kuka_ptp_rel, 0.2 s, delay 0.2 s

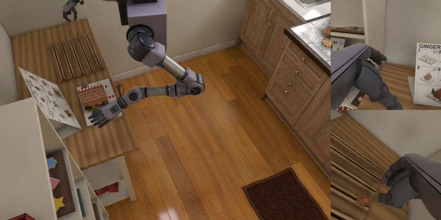R joints 13 54 77 70 -63 -30, 504 -595 203, 0 0 -100, 96 28 0, 23, tips 15 28 124, 22 66 125, 5 66 126, -11 40 66, -27 38 59. L joints -52 8 138 -35 -28 90, 297 301 244, 63 -29 -72, -63 -74 -25, 96, tips 15 12 123, 26 -105 124, 5 -106 125, -16 -106 122, -40 -102 103. Torso joints 713. Base. Camera 55 1170 1425, -7 -58 -81, -99 13 -1

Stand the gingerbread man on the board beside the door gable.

R: PTP_REL {A1 0.69, A2 -2.51, A3 -3.76, A4 -0.90, A5 1.41, A6 -3.44}
L: PTP_REL {A1 0.03, A2 -0.05, A3 0.00, A4 0.05, A5 0.00, A6 -0.09}
SET_base({forward 0.3, left -0.3, turn_left -0.02})
